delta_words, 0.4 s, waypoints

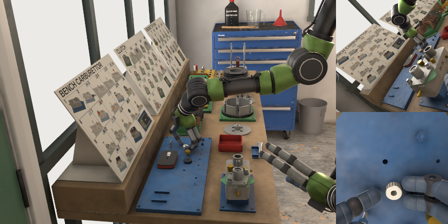R 27 605 1167, 0 100 0, 69 0 -72, 23, tips 0 -20 129, 12 19 130, -12 20 131. L 236 445 735, -56 -6 82, 50 76 40, 126, tips 0 75 145, 12 -74 147, -12 -74 147. Base. Camera 608, -2 37 93, 100 6 0

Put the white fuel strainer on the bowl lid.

R down 3 away 1 close 9t500505500i500495500m500495500 L right 0 tipaway 0 B500500500
